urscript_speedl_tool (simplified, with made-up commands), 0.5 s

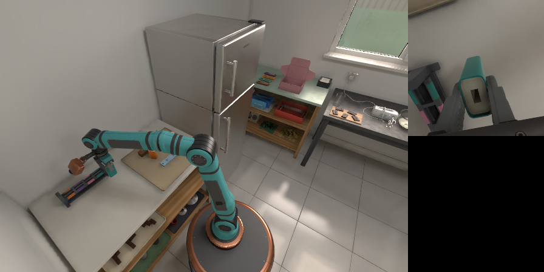R -548 877 699, 1 100 0, 77 -1 -64, 27. Base. Camera 1835, 0 67 74, 100 0 0

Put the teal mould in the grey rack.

speedl(in_tool([-0.067, -0.195, -0.022, 0.01, 0.00, -0.11]), a=5)
rq_move(200)
set_base([0.000, 0.000, 0.000])
